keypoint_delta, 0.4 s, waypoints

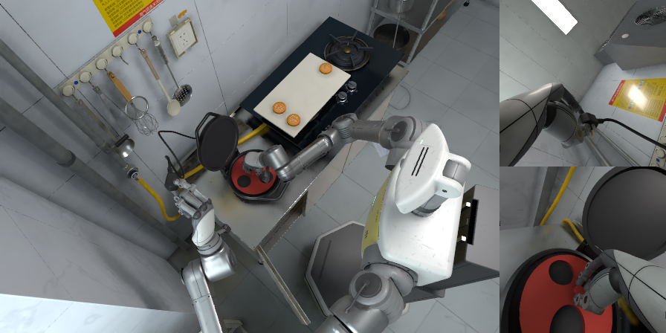R -128 1325 600, 0 100 0, -89 -1 45, 13, tips 16 35 134, 25 66 135, 5 64 134, -11 47 60. L -260 729 294, -73 -33 60, -51 85 -15, 3, tips 18 -43 131, 17 -76 134, 7 -49 68, -11 -46 60. Base. Camera 1953, -10 90 42, 99 11 0

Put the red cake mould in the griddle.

R500502500498499501506499497t500499500i500501500m499501500r500500500 L500500500502496501498503500t499465480i511560461m500501500r500500500 B500500500
